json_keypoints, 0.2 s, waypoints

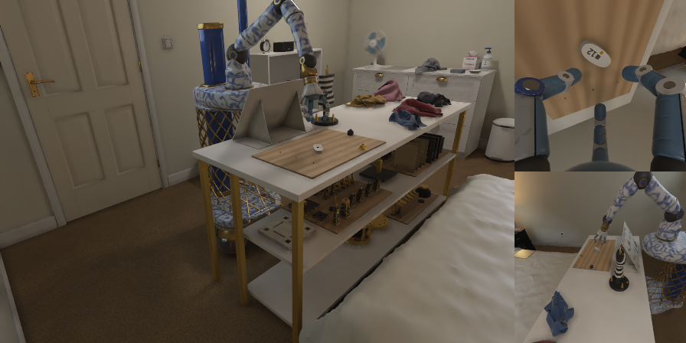R 606 -27 894, 38 -24 -89, 76 -47 45, 60, tips 0 -35 146, 34 19 147, -35 20 147. Base. Camera 1457 -1092 1249, -70 59 -40, 66 75 -5
{"arm": {"points": [560.4, 1.8, 1001.0, 575.8, -8.2, 875.8, 636.6, -46.1, 912.1], "thumb": [0.0, -35.1, 146.3], "index": [34.4, 19.5, 146.7], "middle": [-34.5, 19.9, 146.5]}, "base": [0.0, 0.0, 0.000]}

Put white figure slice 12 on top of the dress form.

{"arm": {"points": [585.6, 3.7, 917.3, 605.6, -15.9, 793.7, 655.3, -64.2, 836.2], "thumb": [0.0, -34.7, 146.3], "index": [34.5, 19.5, 146.6], "middle": [-34.7, 20.3, 146.2]}}
